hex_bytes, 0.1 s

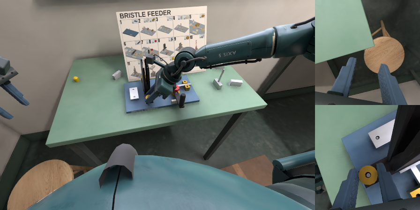R -33 397 377, -58 82 3, 6 1 100, 29. L -371 276 223, 0 100 0, -32 0 -95, 36. Base. Head -12 50. Camera 1258, 0 77 64, 100 0 0

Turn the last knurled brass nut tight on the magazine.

8008008008058017F8FFF800800800800800800AC7800800800800800
